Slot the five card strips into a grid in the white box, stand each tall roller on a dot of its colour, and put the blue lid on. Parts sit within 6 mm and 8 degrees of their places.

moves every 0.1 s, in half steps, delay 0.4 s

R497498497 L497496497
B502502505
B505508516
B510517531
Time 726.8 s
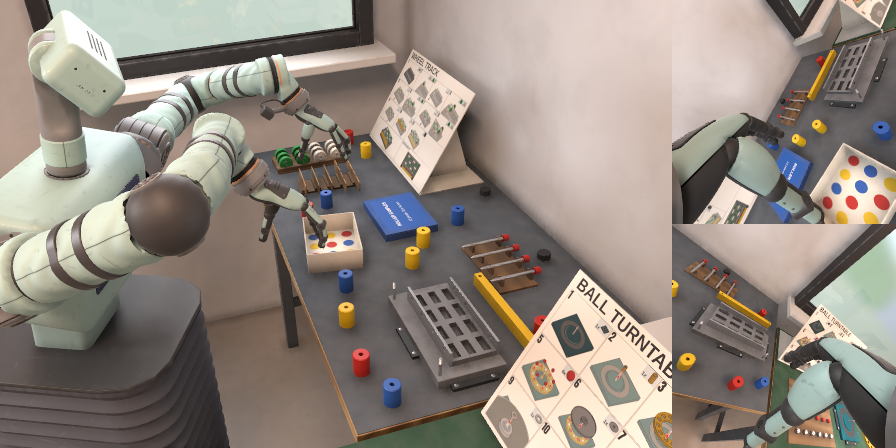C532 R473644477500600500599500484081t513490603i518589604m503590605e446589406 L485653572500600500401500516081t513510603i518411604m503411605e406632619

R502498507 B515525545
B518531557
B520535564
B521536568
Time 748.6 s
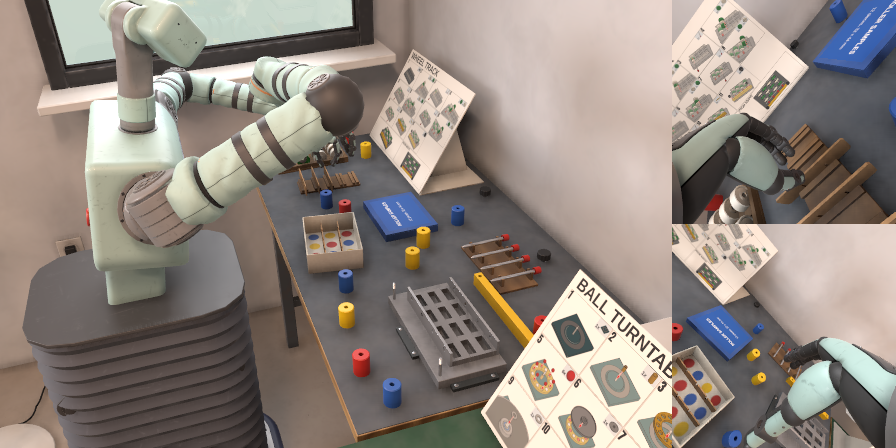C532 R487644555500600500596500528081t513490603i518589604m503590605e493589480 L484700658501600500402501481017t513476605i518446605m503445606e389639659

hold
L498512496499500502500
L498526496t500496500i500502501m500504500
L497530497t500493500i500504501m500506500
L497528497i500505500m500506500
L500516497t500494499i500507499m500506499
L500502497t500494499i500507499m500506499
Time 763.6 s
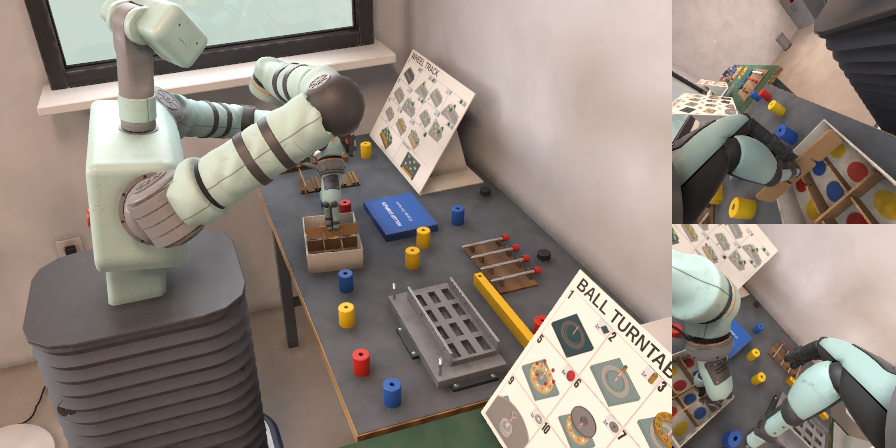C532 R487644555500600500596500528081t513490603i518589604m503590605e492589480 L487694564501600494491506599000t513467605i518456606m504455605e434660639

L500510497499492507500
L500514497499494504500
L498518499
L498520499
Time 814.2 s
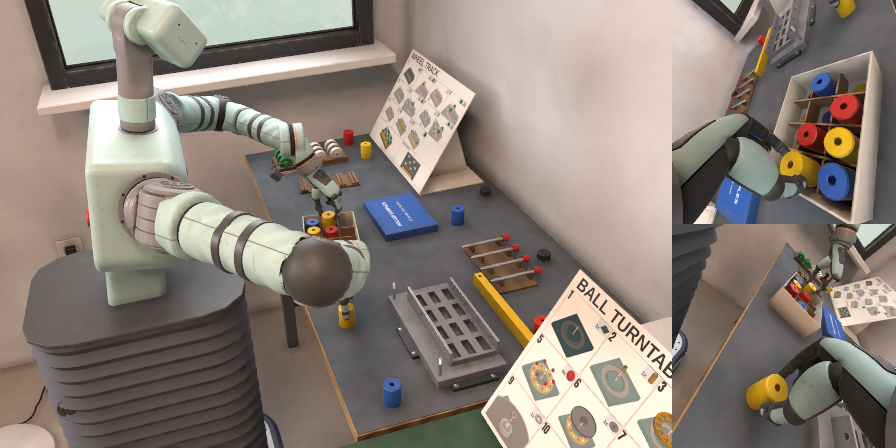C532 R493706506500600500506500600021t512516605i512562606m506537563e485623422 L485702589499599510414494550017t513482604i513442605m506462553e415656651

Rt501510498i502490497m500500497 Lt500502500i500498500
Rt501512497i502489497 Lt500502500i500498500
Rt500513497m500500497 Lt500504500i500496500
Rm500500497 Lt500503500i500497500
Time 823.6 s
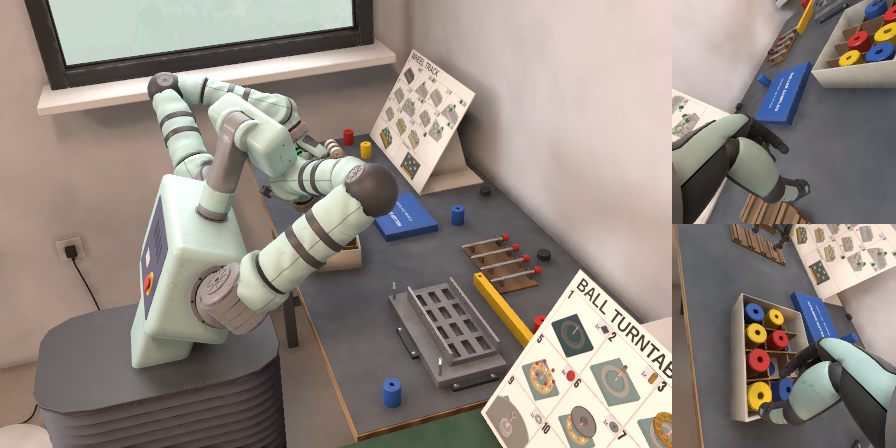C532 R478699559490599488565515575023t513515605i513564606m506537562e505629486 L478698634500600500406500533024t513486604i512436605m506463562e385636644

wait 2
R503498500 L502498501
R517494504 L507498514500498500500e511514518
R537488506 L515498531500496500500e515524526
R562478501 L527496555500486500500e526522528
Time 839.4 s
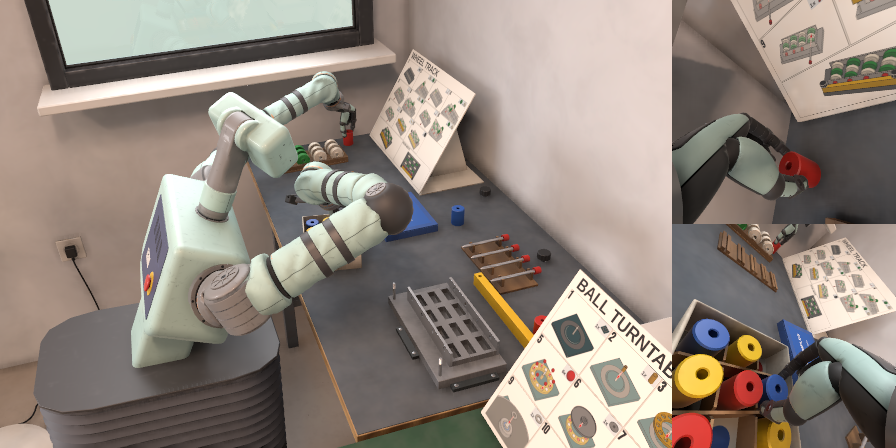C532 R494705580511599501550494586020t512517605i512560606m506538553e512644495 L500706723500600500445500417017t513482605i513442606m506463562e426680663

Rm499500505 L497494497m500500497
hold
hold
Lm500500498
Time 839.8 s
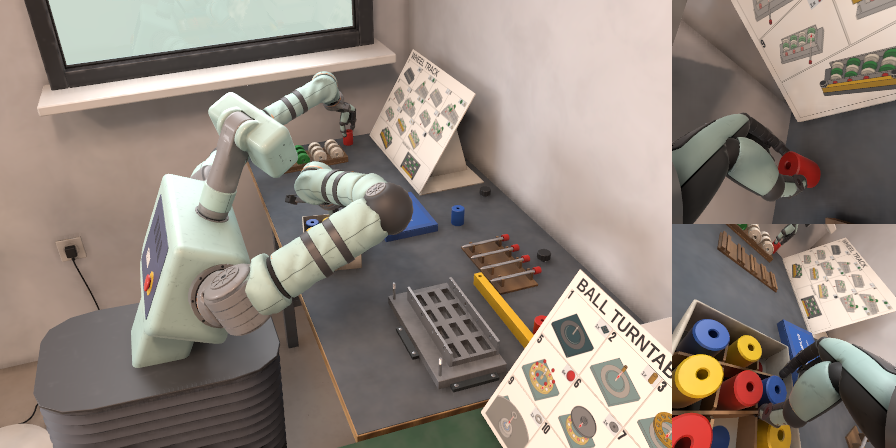C532 R494705580511599501550494586025t512513604i512565606m506536557e512644495 L500706723500600500445500417016t513481604i512442605m506463558e426680663

Rm500500501
R497486497 L495486496
R497468497 L495466496
R508448488498502499500 L496442492
R527434471500504500500 L498418480
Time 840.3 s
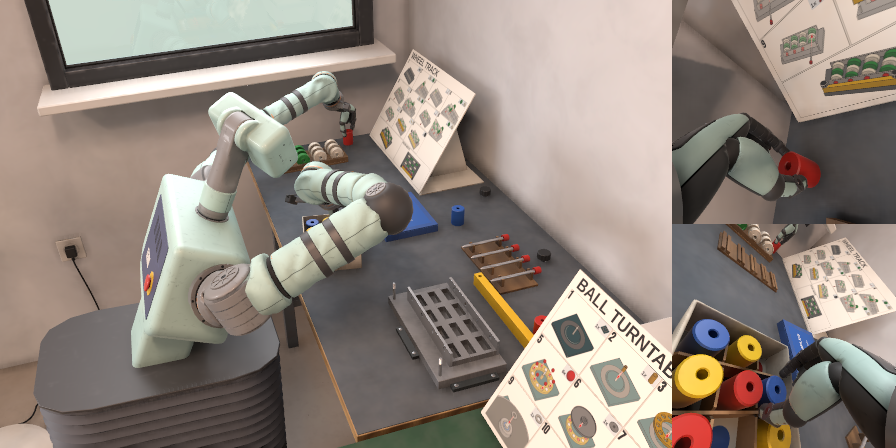C532 R494705580511599501550494586024t512514605i512565606m505536562e512644495 L500706723500600500445500417016t513481604i512442605m506463555e426680663

R547440451502506501500t500497500i500503500 L496418455500502500500
R564464431502510501500 L495444420500508500500
R573484423500514503500 L495470398501516498500
R576494423500516503500 L494488390500524497500
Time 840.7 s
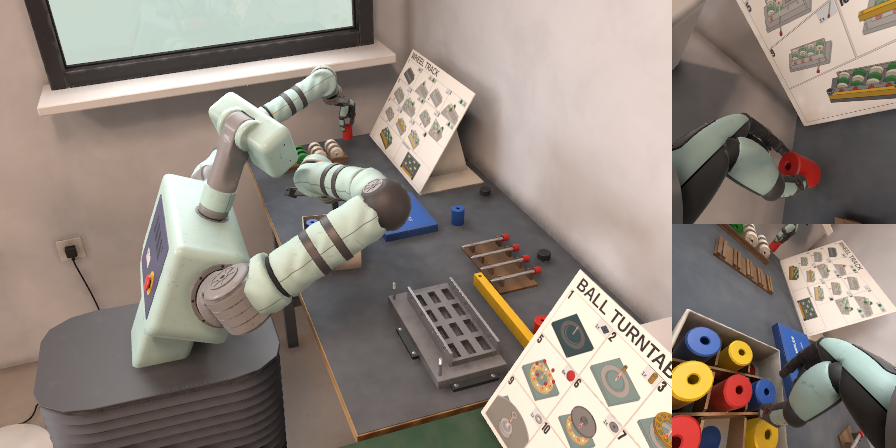C532 R495699579512599500551494586024t512514605i512565606m505536562e511640493 L499700723500600500445500417016t513481604i512442605m506463553e427677663

R576496423500516503500 L494496387498532499500
R577498421499516502500 L491498387498536499500e439434485
R579498420499516502500 L492498386497540497500e442386464
R576496420500514503500 L494498384497540497500e459384452
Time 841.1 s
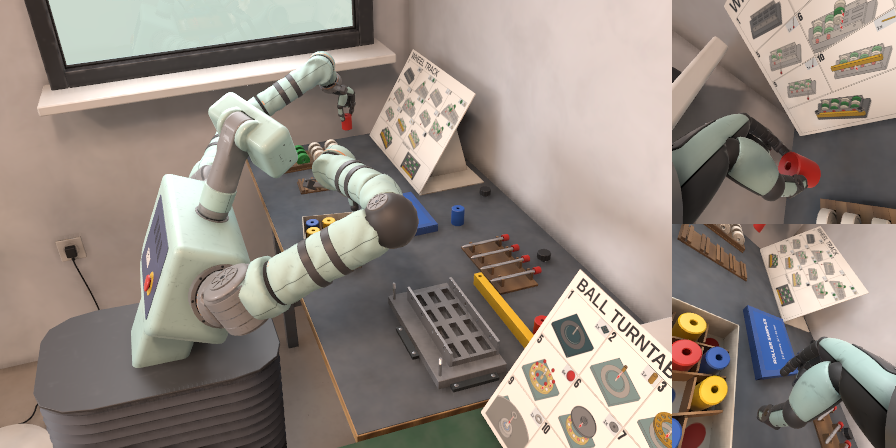C532 R508690566510600501557494582028t512512604i512568606m505536562e512639475 L499687708501600501440501420016t513481604i512442605m506463553e420672664

R576496420500514503500 L489498386497538497500
R577498421500516503500 L491500387497538497500
R576498423502516501500 L494500390497538497500
R575498424500516500500 L494500390498540496500
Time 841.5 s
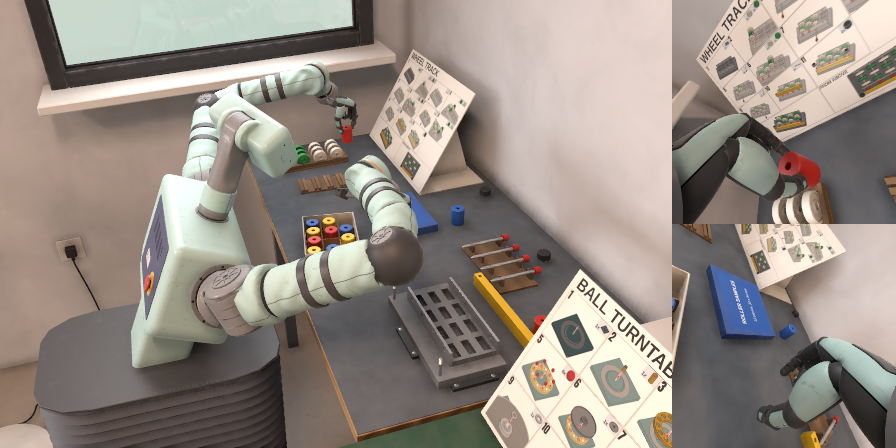C532 R526690549508600500566495575028t512511604i512568606m505536562e512644456 L499687684502600501421503439016t513481604i512442605m506463553e405654659

R576496423499516502500 L492498389498540496500
R576496420500516503500 L492496389497540497500
R575496422500516503500 L494498387497540497500
R576498423500516503500e495508488 L497498387498538496500
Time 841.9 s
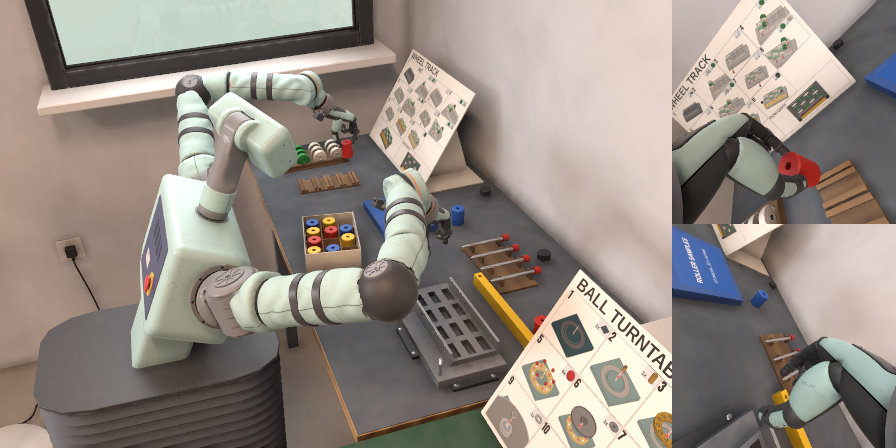C532 R543690531505600500575496567029t512511604i512568606m505536562e508649442 L498687659505600500407504463016t513481604i512442605m506463553e399641652

R576496423500514500500e498506493 L494500390498538499500e559608561
R573496426500514500500 L492500396498538499500e594656569
R572502430500514503500 L496498397498538496500e606630543
R570506431500510500500 L497496390498538496500e610582512
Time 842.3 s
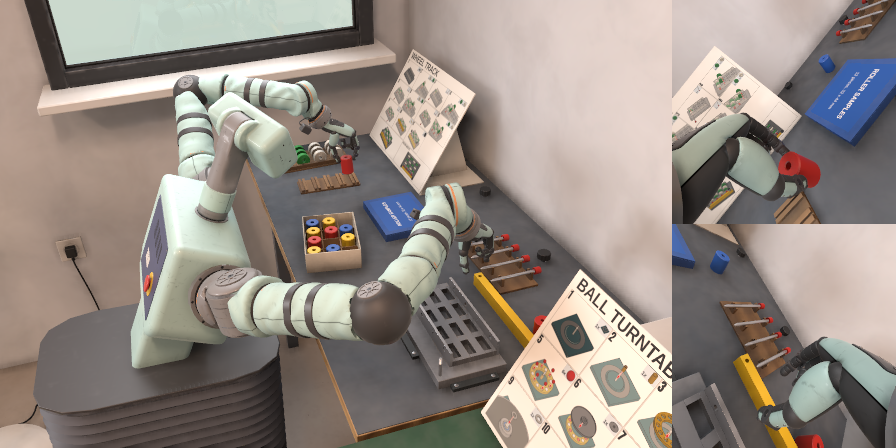C532 R561690514502600500582498557029t512511604i512568606m505536562e505653435 L497687634507600499401507492016t513481604i512442605m506463553e399642653

R555516442500506500500 L495496385500538497500e612556495
R529524466 L494496387500540497500
R508524488500502497500 L494496390498538496500
R500512497 L495498391497536497500
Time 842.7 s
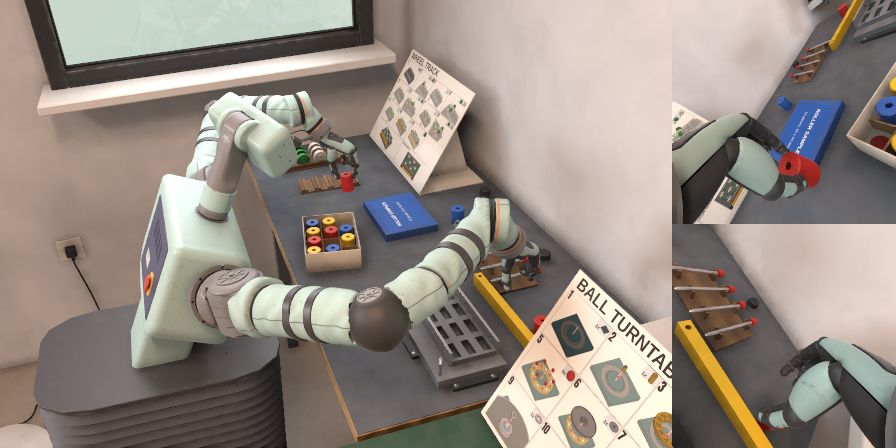C532 R576690499500600500587500549029t512511604i512568606m505536562e505654434 L496687614508600497402508517016t513481604i512442605m506463553e415666663

L495498391498530499500
L494498395498522499500
L496504412498514499500e581512448
R496496502 L495516444
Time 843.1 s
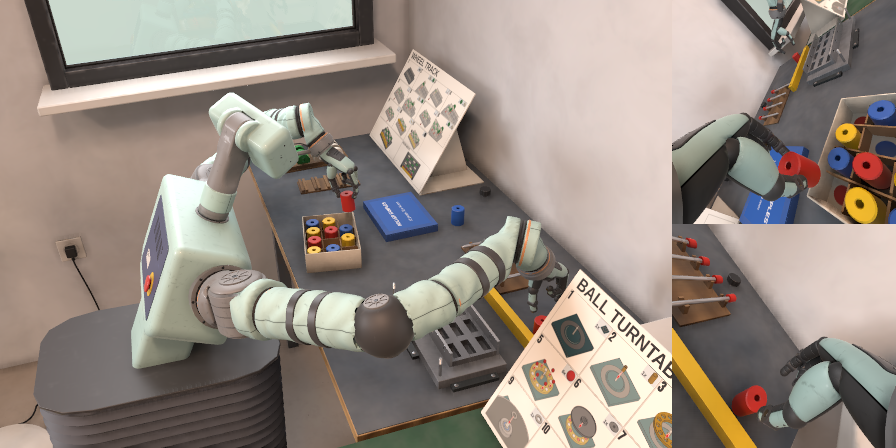C532 R586695489499600500589500546029t512511604i512568606m505536562e506657434 L496687589509599495411511545016t513481604i512442605m506463553e439674660

L496518473497502500500t500488498m500499499
hold
L497498500
L497496500498500499500
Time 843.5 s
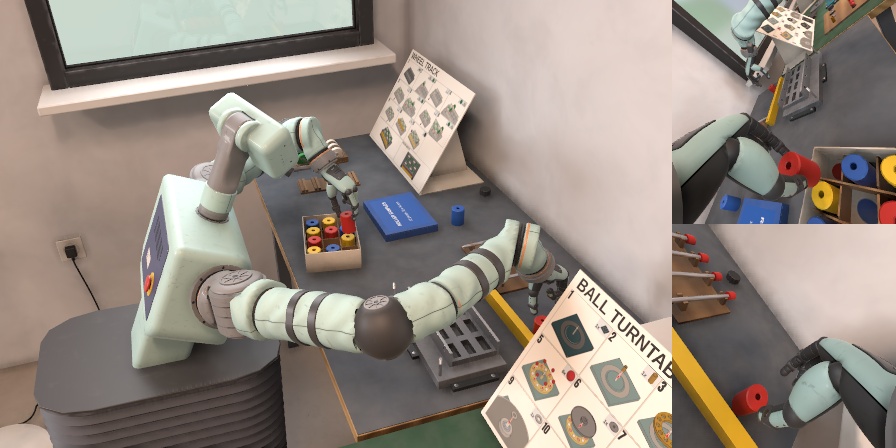C532 R586696489500600500589500545029t512511604i512568606m505536562e506657434 L495688564509599493423511562016t513481604i512442605m506463553e460675649

hold
hold
hold
hold
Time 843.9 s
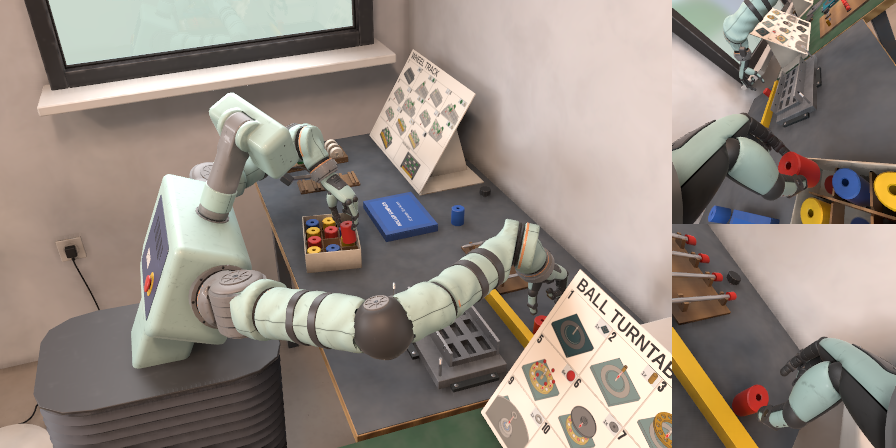C532 R586696489500600500589499545029t512511604i512568606m505536562e505657434 L495691560509599492423512563017t513481605i512442605m506462553e463677647

R497496503 L499498504
hold
R496494502
hold
R497496500
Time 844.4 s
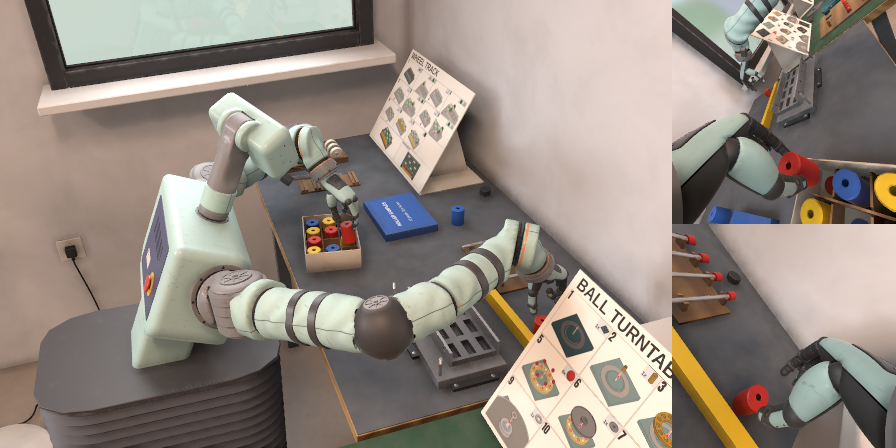C532 R586696489500600500589499545029t512511604i512568606m505536562e506657434 L495691560509599492423512563017t512481605i512442605m506462552e463677647

hold
Le495492503
Le487472510
Le481460513
Le485472508
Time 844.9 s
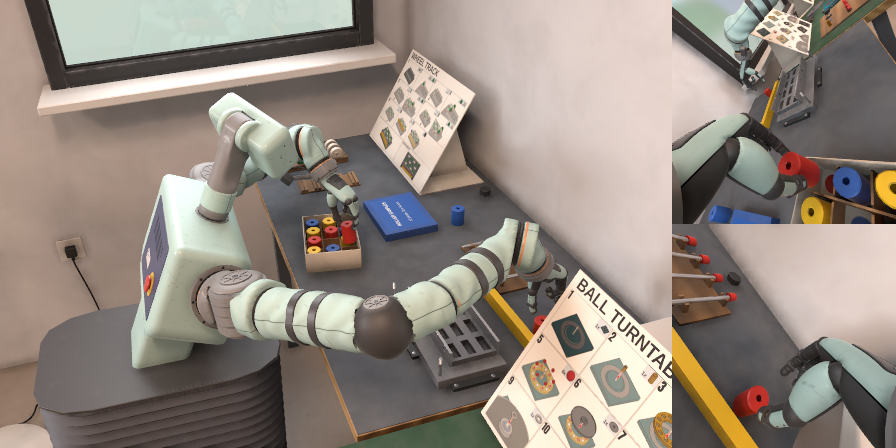C532 R586696489500600500589499545029t512511604i512568606m505536562e506657434 L495691561509599492423512563017t512481605i512442605m506462553e462677647

hold
hold
hold
hold
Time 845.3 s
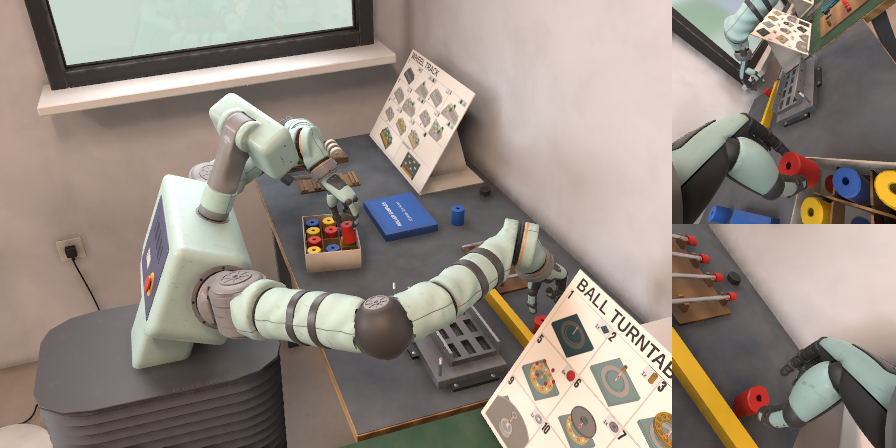C532 R586696489500600500589500545029t512511604i512568606m505536562e506658434 L495691560509599492423512563017t512481605i512442605m506462552e460671649

R497498500 L497498500
R496512499 L497502497500504500500
R496528499499500502500 L497510495500506500500
R497536497 L497520497
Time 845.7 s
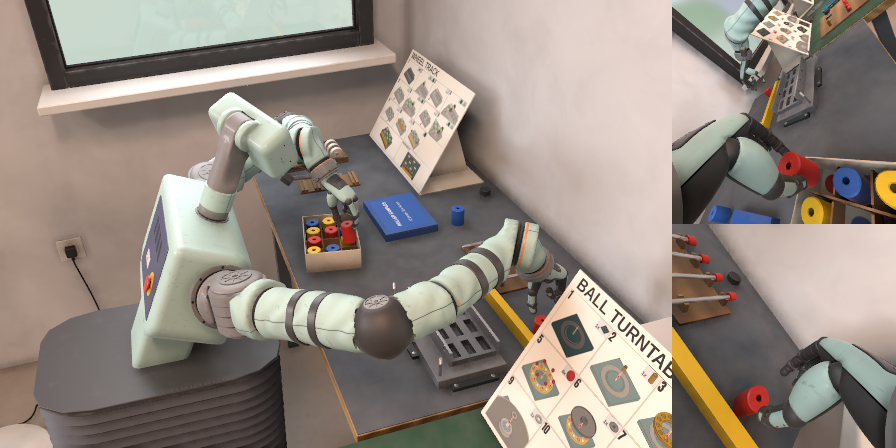C532 R586696489500600500589500545029t512511604i512568606m505536562e506657434 L495691561509599492423512563017t512481605i512442605m506462552e459669649

R498534499t500504500i500497500 L497530500
R497522500t500506500i500495500 L497536500
R496512502i500494500 L497538500498500499500
R497504500t500505500i500494500 L497530500498500496500
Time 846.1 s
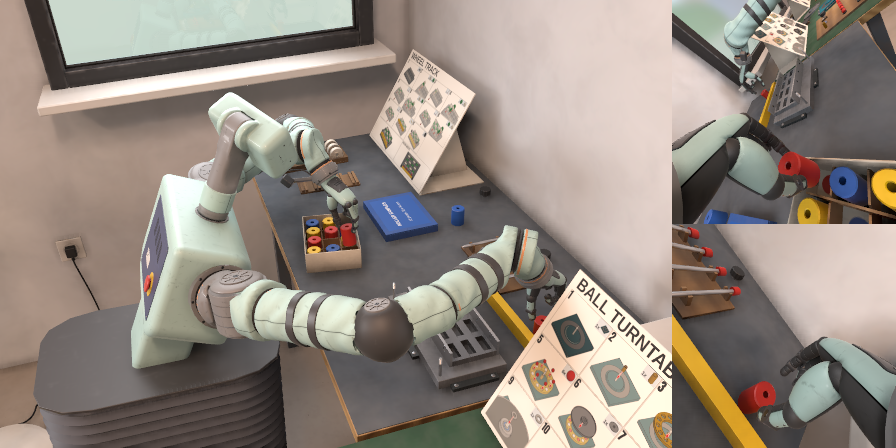C532 R586701489500600500589500545029t512511604i512568606m505536562e506658434 L495693560509599492425512565017t512481605i512442605m506462552e459671649

Rt500504500i500493500 L496522499498500496500t500491498i501508498
Rt500504500i500493500 L497512500t500497500i500503500
Rt501500500i500497500 Lt500501500i500499500
Rt501505499i501494498m500500499 L497498500t500501500i500499500
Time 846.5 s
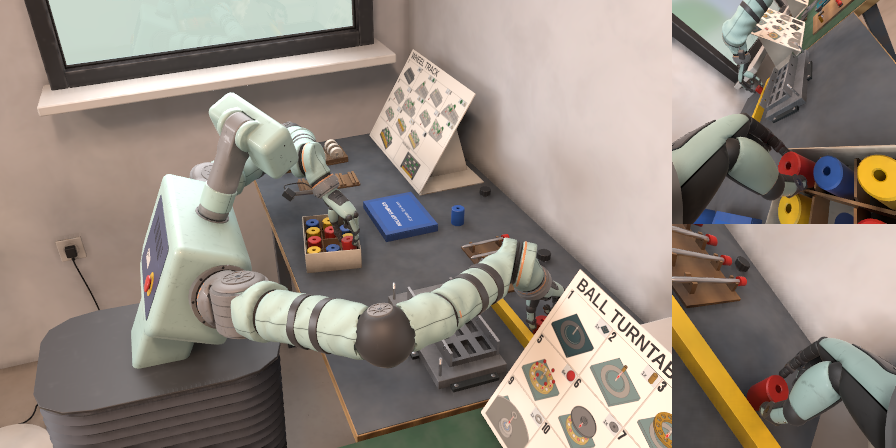C532 R586706489500600500589500545021t512516605i512563606m505536562e506660433 L495702560510599491425513565017t512481605i512442605m506462552e459677650

Rt501509498i502490497m500500497 Lt500502500i500498500
Rt501512497i502489497 Lt500502500i500498500
Rm500500497 Lt500503500i500497500
Rt500512498m500500497
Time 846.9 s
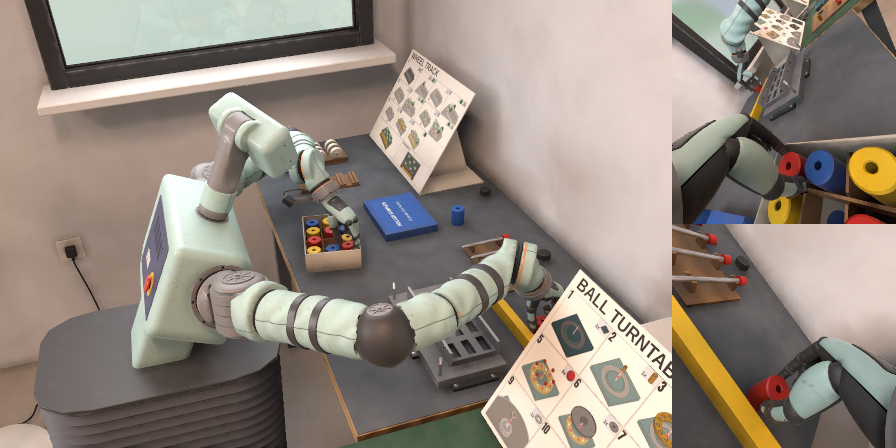C532 R586706489500600500589500545018t512518605i512559606m505536562e506661433 L495704560511599490425515565018t512482605i512441605m506462552e458680650

Li500497500
Rm500500497
R497484500 L498488499i500497500
R497466500 L500472500
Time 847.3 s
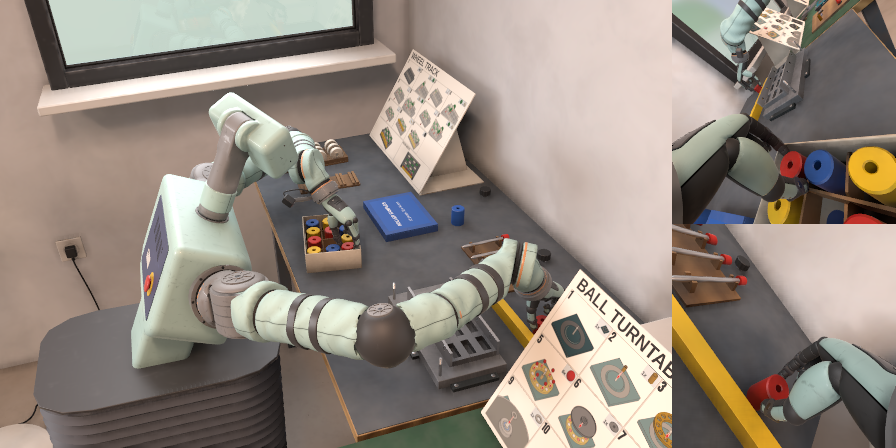C532 R586706489500600500589500545016t513519604i513558605m505536559e506661433 L495704560511599490425515565022t512485605i512439605m506462552e458680650

R493442505t501511497m500500498 L518462510500496500500i501497500
R487418512 L545460525500490503500i501500500m500501503
R467422532 L565472537500482503500t500504500i500496500m500501505
R445446558501498498500m500501499 L577488545502474504500i500497500
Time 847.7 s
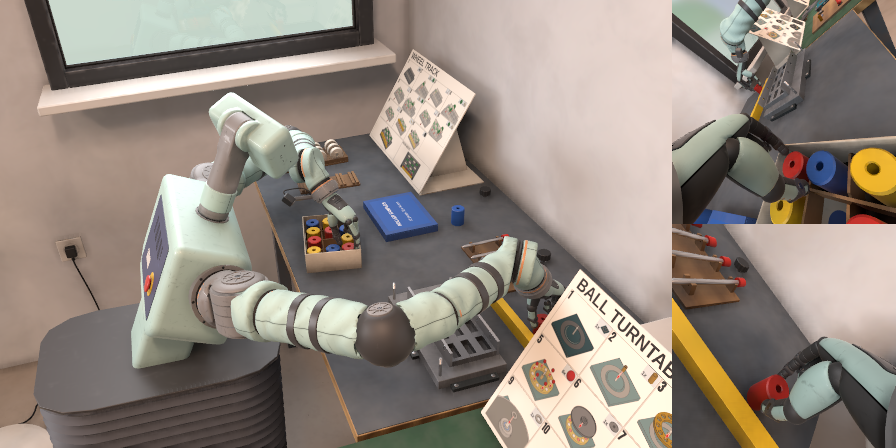C532 R586705489500600500589500545016t512519605i513558605m505536556e506660433 L495703560511599490425514565024t512486605i512437605m506462552e458680650

R431470575501494498500e499480510 L585494548503470505500m499500505
R425488578501490498500e501482511 L586496547502468504500i500499500m499500505
R423496579501490498500 L586498547503466503500t501500500
R423496579501490498500 L586498547505466504500
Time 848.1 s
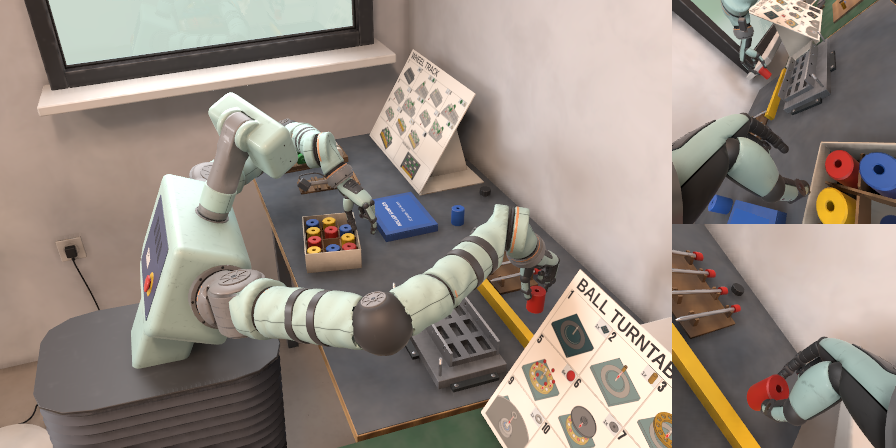C532 R581690494500600500589500545016t512519604i513558605m505536554e505656434 L507697566509599492419512557027t512488605i513434605m506463556e458675650

R424496580501488498500 L586496547505468504500m500500501
R424498580504488498500 L586496547503468503500
R424498580504488498500 L586498547503468503500
R424496580503488500500 L587498545505466504500
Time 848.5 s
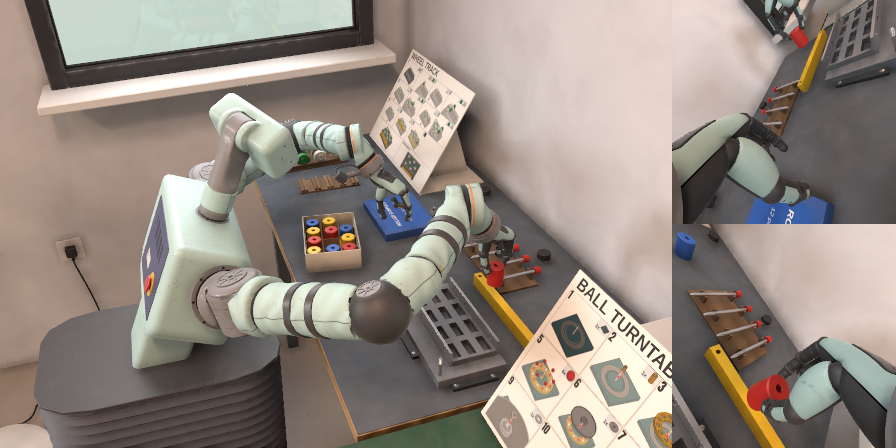C532 R565688512502600501586498551017t512519604i513558605m505537553e504651435 L526696577506600495407507535029t512490605i513432605m505463561e461674648

R424496580501488498500e518480550 L583498544503470503500
R425496578503490497500t502511498m500501499 L579498543503476503500
R423496579504490498500 L562498535502482501500
R424498577503488500500 L543498523
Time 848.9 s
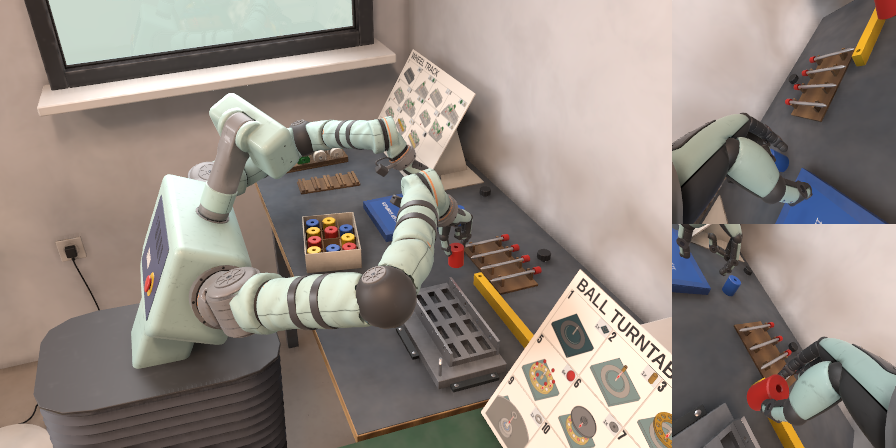C532 R550688527504600503582495557017t512519604i513558605m505537553e507649441 L543696586503600498401503515029t513489605i513432605m505463562e468673642

R425496578501488498500 L525498514
R425496578503488497500
R424496580503488497500 L497496500501498498500
R423496579504488498500
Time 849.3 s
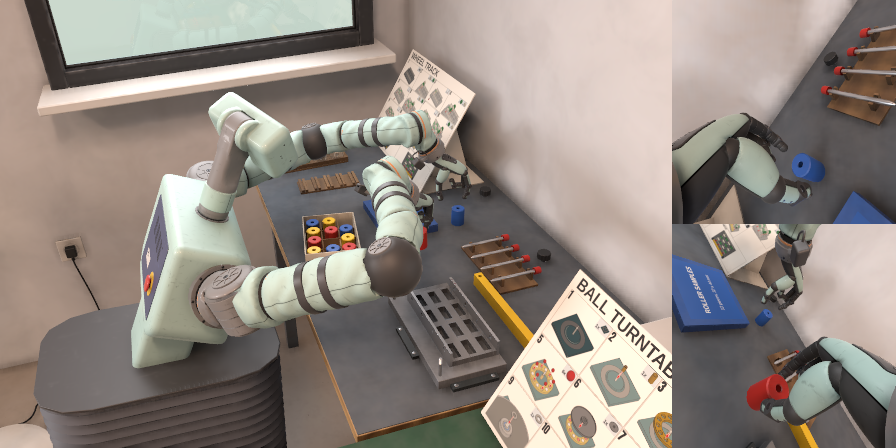C532 R532688547505600505576493565017t513519604i513558605m505538553e511644453 L561697596499600499400499496029t513489605i513432605m505463562e475671632

R424496577504490498500
R427496577503490497500
R428498575503490497500e481488587
R429500574503492500500
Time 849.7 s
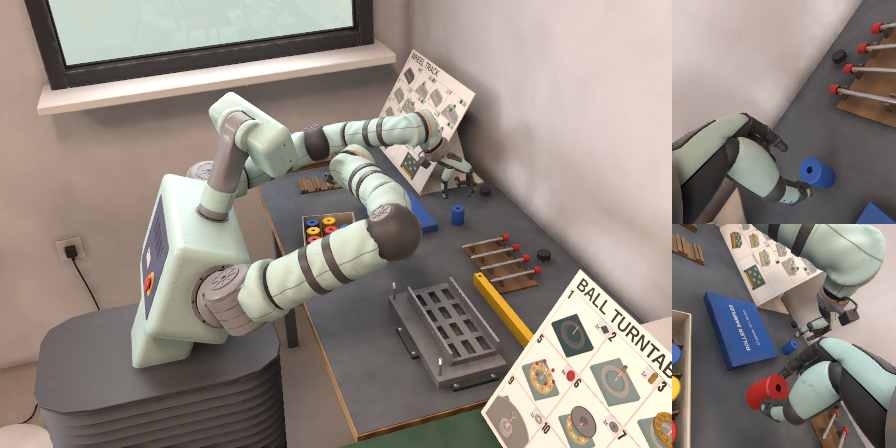C532 R515688565507600506570491571017t514519604i513558605m505538552e512640470 L564696597500600500400500495029t513489605i513432605m505463562e477672631

R445506556
R466516531
R484516513
hold
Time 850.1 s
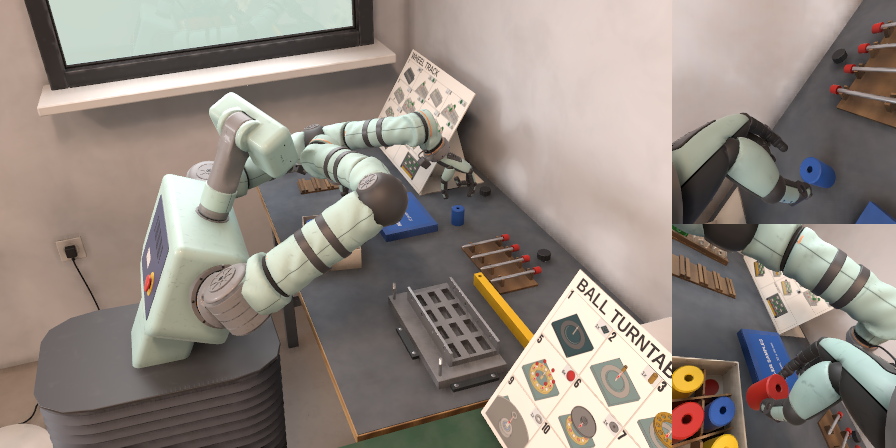C532 R499688583508599508564489576017t514519604i513558605m505538552e509636490 L564697597500600500400500495029t513489605i513432605m505463562e477672631

R500498497501498498500
hold
hold
hold
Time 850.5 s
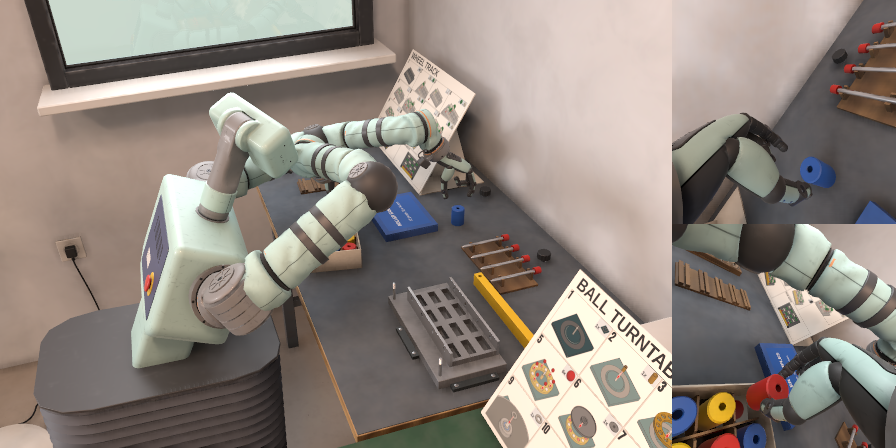C532 R493691589508599509564489576017t514519604i513558605m505538552e506636501 L564697597500600500400500495029t513489605i513432605m505463562e477672631

hold
R498498496 L498496496
R500498494
hold
R498496499
hold
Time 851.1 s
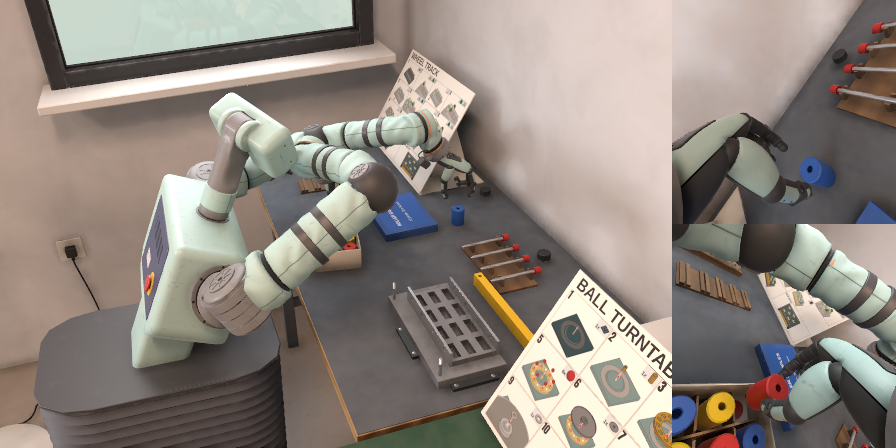C532 R493691589508599509563488577017t514519604i513558605m505538552e506636501 L564697597500600500400500495029t513489605i513432605m505463562e477672631

R498496499500502500500 L497500497
R500502497500504500500 L498514496
R500510497500504500500 L500528494
R500522500 L498534496
R498530499 L498530496t500497500i500503500
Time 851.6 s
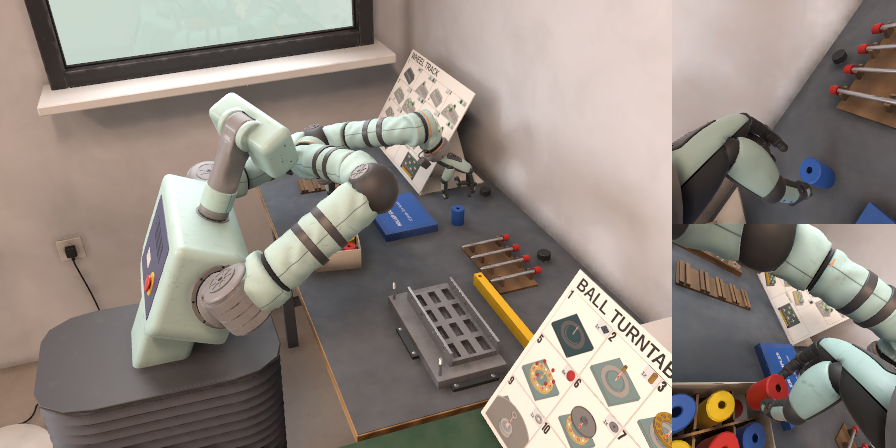C532 R493691589508599509563488577017t514519604i513558605m505538552e506636501 L564697597500600500400500495029t513489605i513432605m505463562e477672630

R497536497 L498522499t500495500i500505500
R497536497501500498500 L497512497i500505500
R497528497503500497500 L497504497t500495500i500505500
R498520499504500498500t500508499i500493499 Lt500495500i500505500
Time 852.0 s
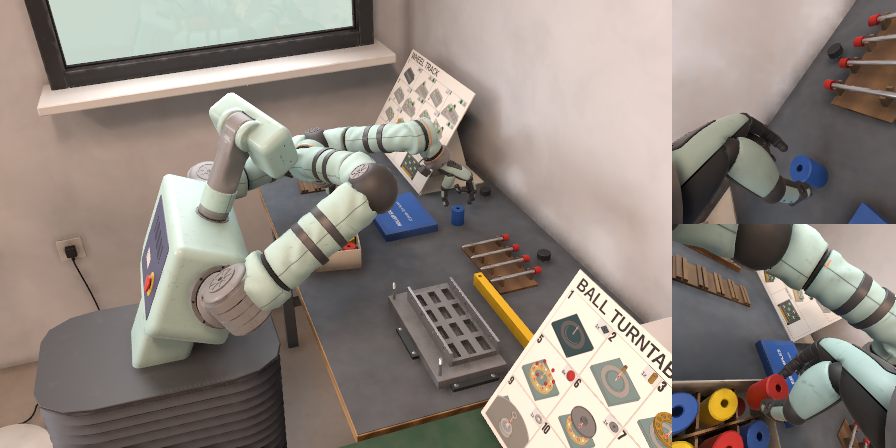C532 R494694589508599509565488575017t514519604i513558605m505538552e506637502 L564702596500600500400500495029t513489605i513432605m505463562e477675631

R498512499t500502500i500498500 Lt500495500i500505500
Rt500499500i500501500 Lt500495500i500505500
R500498497t500498500 Lt500498499i500502499
Rt500498500i500502500 Lt500494499i501506499m500500499
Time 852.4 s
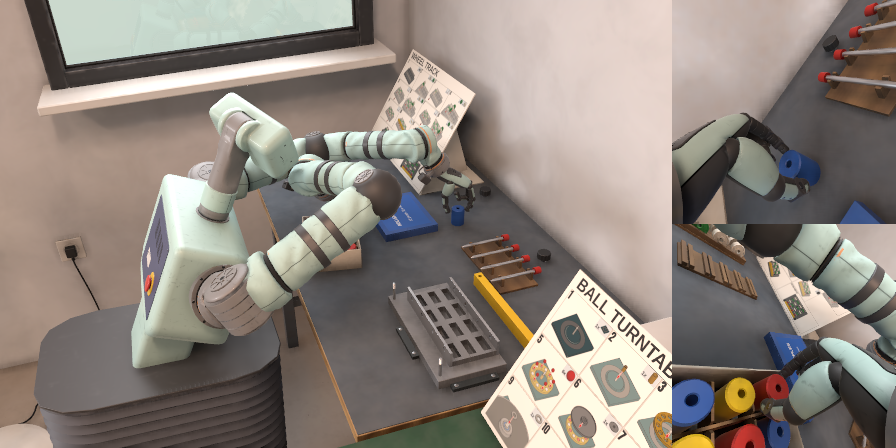C532 R493702589509599509565487575017t514519604i513558605m505538552e508641504 L564706596500600500400500495023t513485605i513437605m505463562e477677631

Rt500498500i500502500 Lt500490498i501510498m500500497
Rt500498500 Lt500489498i501511498
Rt500499500 Lt501488497i501511497m500500497
R497492497i500502500 Li501511497m500500497
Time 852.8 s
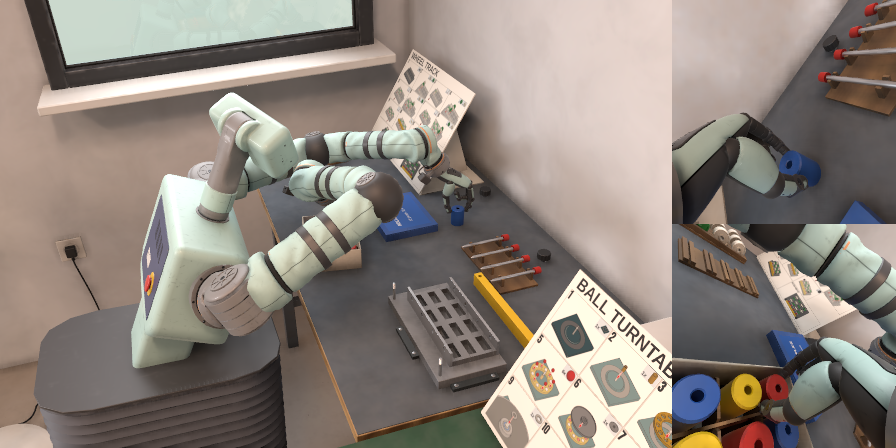C532 R493705589509599511565486575020t513517605i513560606m505538552e509643504 L564706596500600500400500495017t513482605i513440606m505463562e477677631

R497478497 Lt501488497
R502464491 L498492499501500498500m500500497
R516456469m500499502 L497476497
R528454442497500500500i500501500m500499505 L495454496
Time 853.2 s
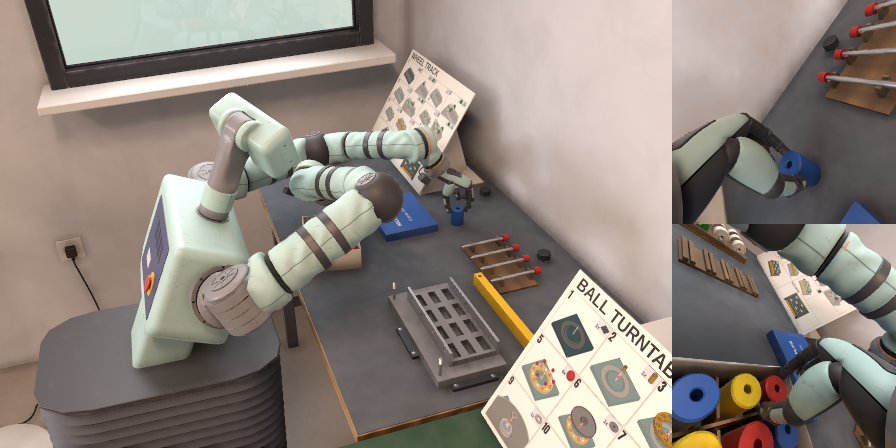C532 R494705589509599511565486575022t513515605i513561606m505538552e509643504 L564706596500600500400500495016t513481605i513441605m505463559e477677631

R538462425496500502500 L490430494m500500498
R543474416496500505500m500500505 L473418488500504500500
R545480413496500505500m500500505 L442436479500512500500
R545480413495498503500 L415462470500522500500
